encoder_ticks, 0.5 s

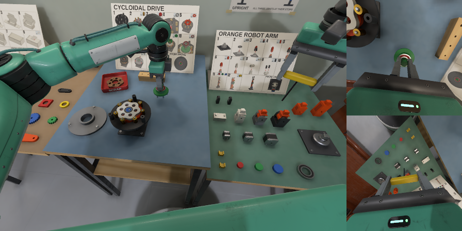R joints 123 76 -94 123 -67 108 -87, 408 -376 237, 1 1 -100, 67 74 1, 71. L joints 90 12 -84 81 89 -96 -35, 621 -27 88, 1 0 -100, 97 -24 0, 19. Torso joints 497. Base. Camera 131 -12 484, 63 -9 -77, -14 -99 0
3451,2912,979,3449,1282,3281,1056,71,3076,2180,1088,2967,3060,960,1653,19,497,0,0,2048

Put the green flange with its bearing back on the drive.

3451,2912,980,3449,1282,3281,1056,61,3088,2182,1098,2969,3069,946,1655,0,497,0,0,2048
